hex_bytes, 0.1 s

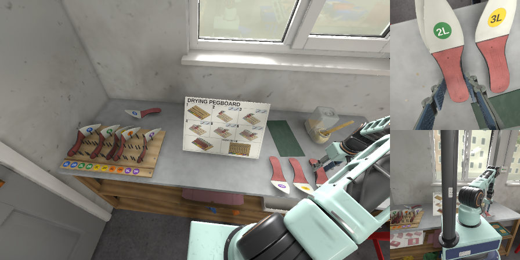R 630 722 381, 1 100 4, -100 1 6, 45. Base. Head 6 49. Camera 763, 0 75 66, 100 0 0

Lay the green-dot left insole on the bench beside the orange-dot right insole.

7FD80C7A7800800800C1F800800800800800
